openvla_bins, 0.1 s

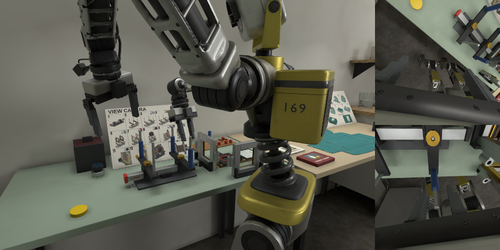R 2 49 864, 22 98 -2, 77 -16 62, 36. L -185 -10 574, 4 87 49, 59 -41 69, 110. Base. Camera 450, -1 -97 -24

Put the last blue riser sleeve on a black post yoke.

132 119 146 137 137 131 83 128 128 128 128 128 128 255 128 128 128
